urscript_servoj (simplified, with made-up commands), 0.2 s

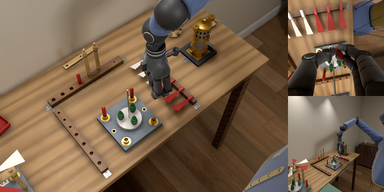R joints 128 26 -112 122 -66 31 29, 588 -29 999, -8 4 -100, -92 39 9, 0, tips 0 -9 176, 15 14 178, -15 9 177. Torso joints 553. Base. Camera 192 506 1972, 35 -42 -84, -76 -64 0
servoj([2.2408, 0.4456, -1.9527, 2.1207, -1.1434, 0.5441, 0.5080])
rq_move(255)
set_thumb([0.000, -0.009, 0.176])
set_index([0.015, 0.014, 0.178])
set_middle([-0.015, 0.009, 0.177])
set_torso([0.553])
set_base([0.000, 0.000, 0.0000])

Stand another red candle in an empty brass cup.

servoj([2.2049, 0.4542, -1.9437, 2.1989, -1.1139, 0.5059, 0.5827])
set_thumb([0.000, -0.004, 0.174])
set_index([0.015, 0.008, 0.176])
set_middle([-0.015, 0.006, 0.176])
set_base([0.000, 0.000, 0.0003])
